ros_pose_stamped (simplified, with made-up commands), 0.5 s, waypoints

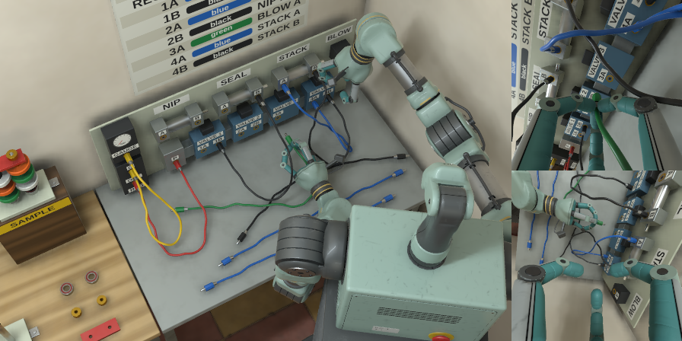R 584 172 342, 10 26 -96, 90 38 20, 41, tips 0 -29 133, 25 14 133, -25 14 133. L 557 278 91, 80 59 8, 51 -62 -60, 5, tips 0 10 133, 9 -5 133, -9 -6 133. Base. Camera -520 226 1761, 50 7 -86, 13 -99 -1
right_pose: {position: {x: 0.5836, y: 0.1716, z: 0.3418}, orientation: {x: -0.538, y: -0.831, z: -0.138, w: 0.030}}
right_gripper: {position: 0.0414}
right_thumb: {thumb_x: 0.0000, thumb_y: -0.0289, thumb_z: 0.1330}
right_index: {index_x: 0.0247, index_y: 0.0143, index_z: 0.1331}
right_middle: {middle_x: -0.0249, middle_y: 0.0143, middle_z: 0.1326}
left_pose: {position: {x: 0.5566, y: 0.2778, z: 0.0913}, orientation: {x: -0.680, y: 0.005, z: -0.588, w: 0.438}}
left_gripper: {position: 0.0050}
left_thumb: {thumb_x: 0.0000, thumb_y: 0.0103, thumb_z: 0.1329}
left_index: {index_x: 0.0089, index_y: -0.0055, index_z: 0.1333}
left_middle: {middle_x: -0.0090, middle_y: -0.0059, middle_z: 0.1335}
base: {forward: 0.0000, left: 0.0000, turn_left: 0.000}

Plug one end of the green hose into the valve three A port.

right_pose: {position: {x: 0.5840, y: 0.1715, z: 0.3416}, orientation: {x: -0.539, y: -0.831, z: -0.138, w: 0.030}}
right_gripper: {position: 0.0416}
right_thumb: {thumb_x: 0.0000, thumb_y: -0.0293, thumb_z: 0.1331}
right_index: {index_x: 0.0246, index_y: 0.0141, index_z: 0.1331}
right_middle: {middle_x: -0.0251, middle_y: 0.0146, middle_z: 0.1327}
left_pose: {position: {x: 0.6141, y: 0.2967, z: 0.0716}, orientation: {x: -0.722, y: -0.002, z: -0.567, w: 0.397}}
left_gripper: {position: 0.0076}
left_thumb: {thumb_x: 0.0000, thumb_y: -0.0067, thumb_z: 0.1199}
left_index: {index_x: -0.0121, index_y: 0.0075, index_z: 0.1123}
left_middle: {middle_x: 0.0130, middle_y: 0.0071, middle_z: 0.1115}
base: {forward: 0.0001, left: -0.0001, turn_left: 0.000}
